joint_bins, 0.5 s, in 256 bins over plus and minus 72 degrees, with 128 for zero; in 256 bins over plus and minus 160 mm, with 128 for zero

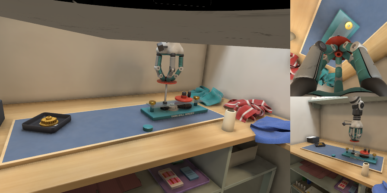R joints -3 52 81 0 47 -2, 685 35 167, 0 0 -100, 100 9 0, 17, tips 0 -17 145, 16 -5 145, 10 14 145, -9 13 145, -16 -5 145. Torso joints 861. Camera -28 181 289, 96 -8 -27, -7 -100 5

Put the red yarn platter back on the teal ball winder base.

128 137 125 128 122 128 3 128 128 128 128 128 128 128 128 128 128 128 128 128 128 128 128
